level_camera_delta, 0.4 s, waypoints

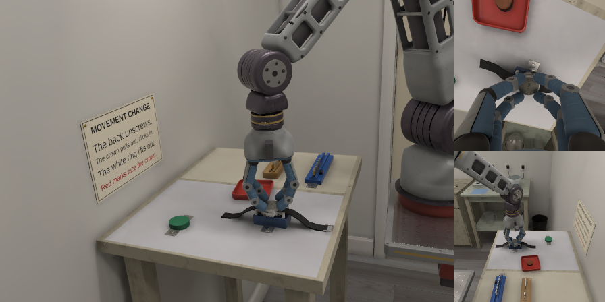R 57 365 726, 1 100 0, 100 -1 -5, 12, tips 19 -13 146, 18 15 147, -18 15 147, -18 -17 147. Camera 417, -3 33 94, 100 9 0

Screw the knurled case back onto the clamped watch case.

R500501500501587500488t499512494i500479491m500480491r500522491
